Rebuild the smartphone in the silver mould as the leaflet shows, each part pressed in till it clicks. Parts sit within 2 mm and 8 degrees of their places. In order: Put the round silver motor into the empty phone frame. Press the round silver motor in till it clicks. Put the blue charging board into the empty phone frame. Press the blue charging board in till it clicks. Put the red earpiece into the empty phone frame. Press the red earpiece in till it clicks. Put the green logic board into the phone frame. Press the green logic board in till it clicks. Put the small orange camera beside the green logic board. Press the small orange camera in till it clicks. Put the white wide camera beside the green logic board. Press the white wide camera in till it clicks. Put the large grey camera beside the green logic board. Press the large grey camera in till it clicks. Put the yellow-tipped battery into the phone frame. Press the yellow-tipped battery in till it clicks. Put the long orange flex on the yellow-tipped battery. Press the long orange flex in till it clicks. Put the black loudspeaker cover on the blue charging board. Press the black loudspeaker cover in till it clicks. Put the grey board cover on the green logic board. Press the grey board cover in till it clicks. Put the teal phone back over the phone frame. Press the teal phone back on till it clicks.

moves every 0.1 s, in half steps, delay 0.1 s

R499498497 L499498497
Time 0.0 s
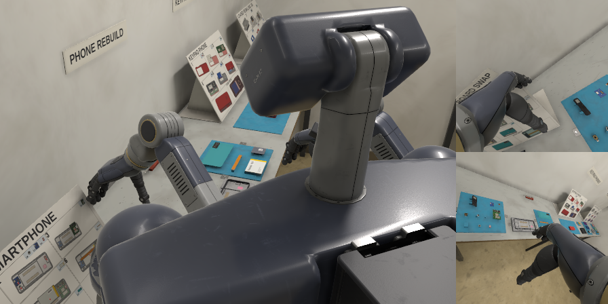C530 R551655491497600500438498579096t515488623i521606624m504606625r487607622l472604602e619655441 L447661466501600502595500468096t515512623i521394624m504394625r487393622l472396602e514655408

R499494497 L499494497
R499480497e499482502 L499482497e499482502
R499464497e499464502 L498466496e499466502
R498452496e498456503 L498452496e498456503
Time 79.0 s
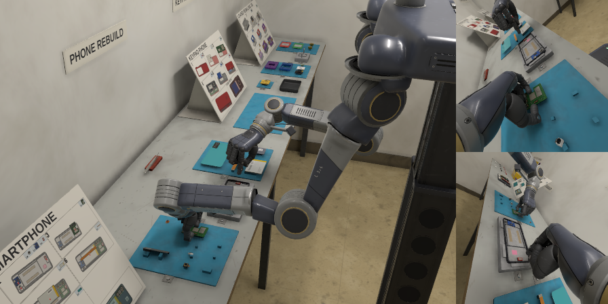C530 R515703565474593473435463434000t521543581i518544623m506543574r490541566l478539560e612671567 L483717506501600504472504404016t517476606i517433608m507456574r490460565l479461559e545663459

Lt500498499i501503499m500500497r500500497l500500497
Lr500500497
Lm500500498r500499498
Ll501499499
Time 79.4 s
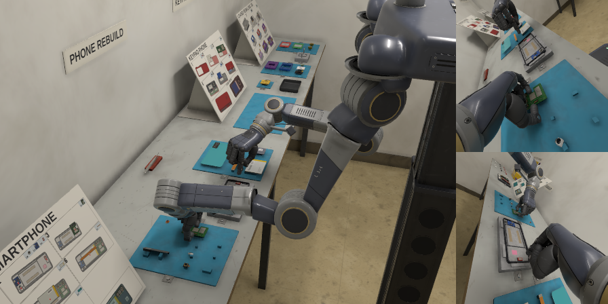C530 R515703565474593473435463434000t521543581i518544623m506543574r490541566l478539560e612671567 L483717506501600504472504404016t517475607i518433608m507456570r490459562l479461556e545663459

hold
R503500502499500502500
R511496518494500506500 L503496499
R521492540490500510500 L503492499
R534486570483500518500 L503482502
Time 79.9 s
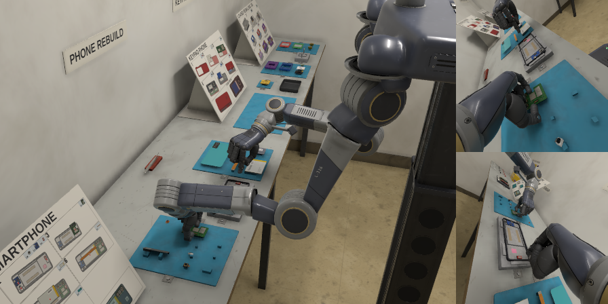C530 R517702569470590469437457436000t521543581i518544623m506543574r490541566l478539560e612671566 L483716506501600504472504404016t517475607i518432608m507456570r490459562l479460556e545663459

R543482594477498524500 L505472507
R547480603473498526500 L514468524
R544482599474500525500 L525468544
R537486576480500519500 L539476569
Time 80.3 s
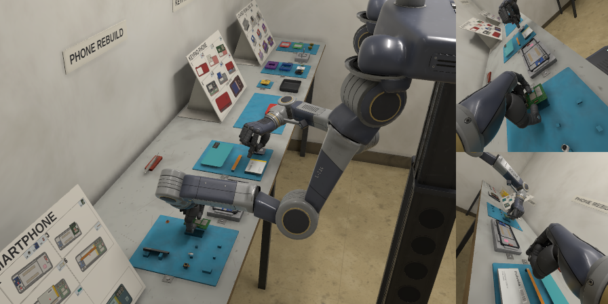C530 R527697592452574453448433447000t521543581i518544623m506543574r490541566l478539560e605671570 L487709513501600503472504404016t517475607i518432608m507456570r490459562l479460556e546664460

R525490549486500513500 L550486586
R514494524 L556492595
R505496507499498502500 L558496600
L560500601
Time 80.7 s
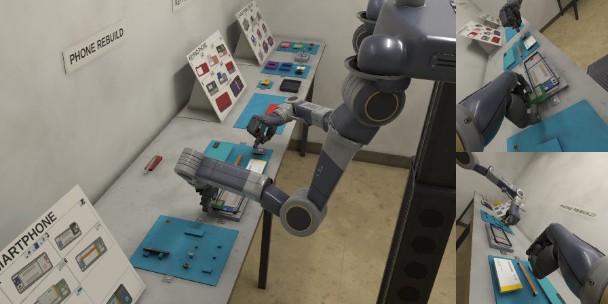C530 R529696597450570449452428450000t521543581i518544623m506543574r490541566l478539560e601671573 L498708532501600503472503404016t517475607i518432608m507456570r490459562l479460556e550666465

R499500497500500500500 L558500600
L553504593
R501498498 L547508582e489496519
L536514562
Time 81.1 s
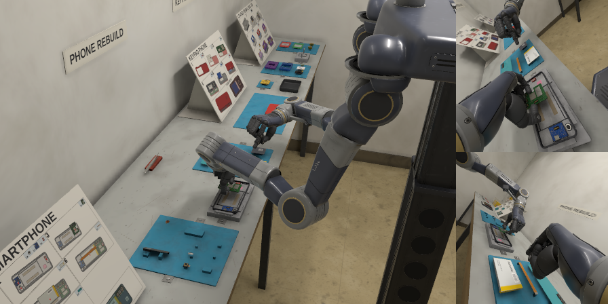C530 R529696597450570449452428450000t521543581i518544623m506543574r490541566l478539560e601671573 L511709555501600503472503404016t517475607i518432608m507456570r490459562l479460556e549666471

L524516542
L513514521
L506510506
hold
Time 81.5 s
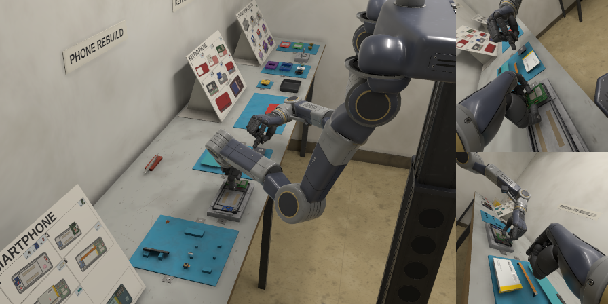C530 R529696597450570449452428450000t521543581i518544623m506543574r490541566l478539560e601671573 L513712560501600503472503404016t517475607i518432608m507456570r490459562l479460556e549666473

L501500498
hold
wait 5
L502500497
hold
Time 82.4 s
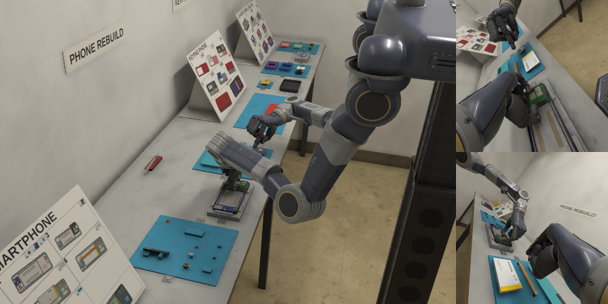C530 R529696597450570449452428450000t521543581i518544623m506543574r490541566l478539560e601671573 L513712560501600503472504404016t517475607i518432608m507456570r490459562l479460556e549666473

L501498498
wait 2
L501500498
L499502497501500498500
L499504497500500496500
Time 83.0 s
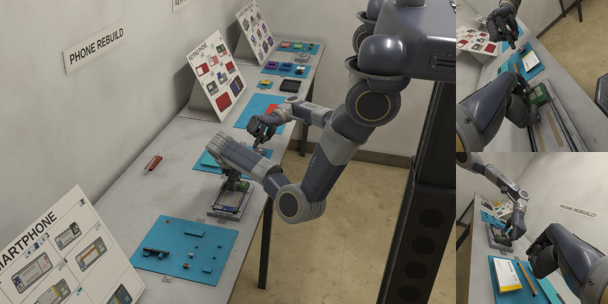C530 R529696597450570449452428450000t521543581i518544623m506543574r490541566l478539560e601671573 L513713559501600504472504404016t517475607i518432608m507456570r490459562l479460556e549666473

L501506498500500496500
L501506498
L501504498501502498500
hold
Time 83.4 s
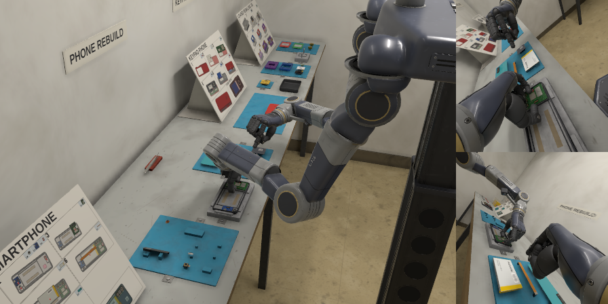C530 R529696597450570449452428450000t521543581i518544623m506543574r490541566l478539560e601671573 L513714559504600504472505404016t517475607i518432608m507456570r490459562l479460556e548665473

L501500498500500500500
hold
hold
Lt500499500
L502500497t500499500i500501500
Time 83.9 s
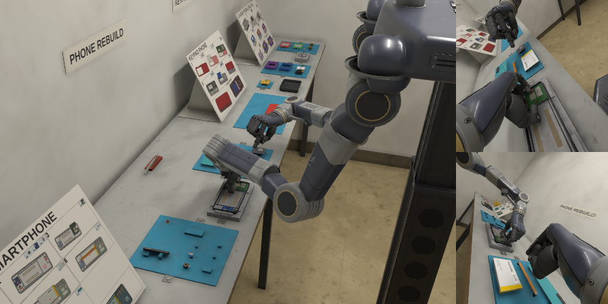C530 R529696597450570449452428450000t521543581i518544623m506543574r490541566l478539560e601671573 L513714559504600504471505404016t517475607i518433608m507456570r490459562l479460556e548665473

Lt500501500i500499500
Lt500502500i500497500
Lt500504500i500496500
L501498498
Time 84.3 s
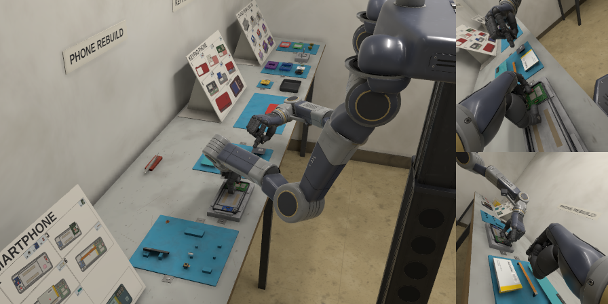C530 R529696597450570449452428450000t521543581i518544623m506543574r490541566l478539560e601671573 L513714559504600504472505404020t517478607i518430608m507456570r490459562l479460556e548665473

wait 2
Lt499500500i499499500m500500502r500500502l500500502
Lm500500503
Lm500500503r500501503l500501502
Lt500499500
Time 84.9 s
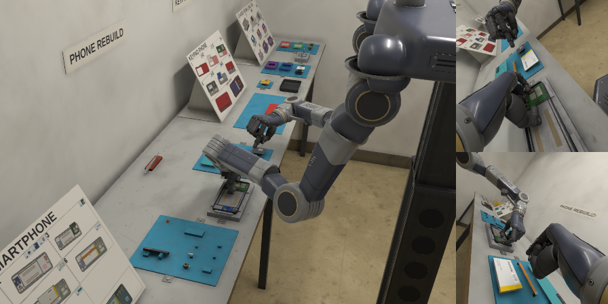C530 R529696597450570449452428450000t521543581i518544623m506543574r490541566l478539560e601671573 L513714559504600504471505404022t516479607i517428608m507456573r491460565l479461558e548665473

Ll500501501
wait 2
L501496498
L501492498i500500499
L501484498
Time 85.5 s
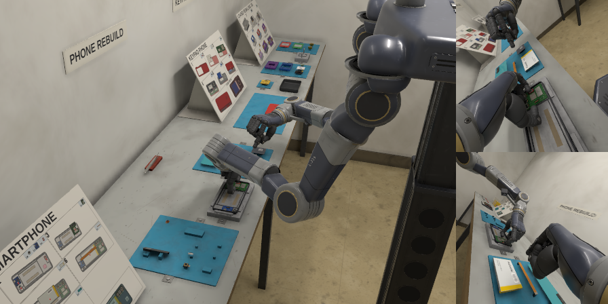C530 R529696597450570449452428450000t521543581i518544623m506543574r490541566l478539560e601671573 L513713559504600504472505404021t517478607i517428608m507456573r491460565l479461559e548665473

L502476497m499500501
L501474498
L501480498m500500501l500500501
L501488498
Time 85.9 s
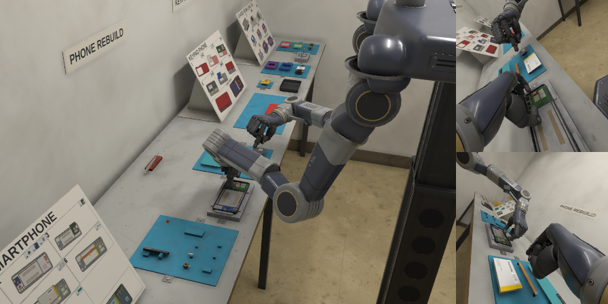C530 R529696597450570449452428450000t521543581i518544623m506543574r490541566l478539560e601671573 L513709559504600504471505404021t517478607i517428607m506456574r491460565l479461559e547665473

hold
Lr500500501
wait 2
L495494493500494500500t501495500i501508501
L486488485500486500500i501510501
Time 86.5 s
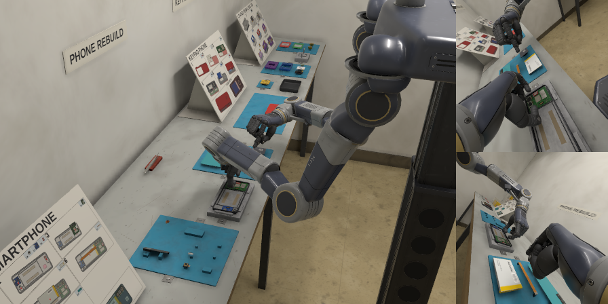C530 R529696597450570449452428450000t521543581i518544623m506543574r490541566l478539560e601671573 L512708559504600504473505404019t517477607i517430608m506456574r491460566l479461560e547665473

L470486469500472500500i500505500
R500500496 L452486454499458502500i500503500
R498500483504500498500 L440490445499446502500t500499500
R494502462507500492500 L432494438499440502500t500498500i500502500
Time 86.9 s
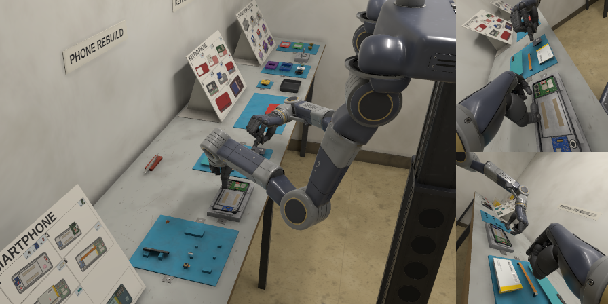C530 R529696596450571450451429449000t521543581i518544623m506543574r490541566l478539560e601671572 L502705550502600504504504400011t518472607i518437608m506456574r491460566l479461560e553668469

R488506433511500488500 L428494436499438502500t500496500
R482510411515500486500 L428494436499438502500t500498499i501503499m500500499r500500499l500500499
R479510400519500483500 L428496436499438502500t500497500i500501500m499500500r499500500
R477510395520500481500 L430496437499438502500t500499499i500502499m500500499r500500499
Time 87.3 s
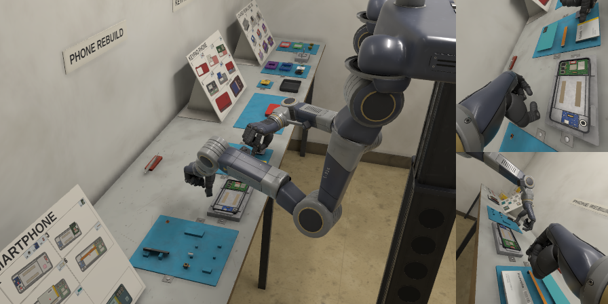C530 R524699575461583460442444441000t521543581i518544623m506543574r490541566l478539560e612671565 L483704534499600504555504417006t518469607i518439608m506456574r490460566l478461559e559669467

R479514400516500484500 L431498440499440502500t500499500i500499500m500500501r500500501l501500500
R480518410514502487500 L434502442496442502500i500499500
R486524432512502491500 L440508447496448502500
R492528454507500495500 L447512456499454502500
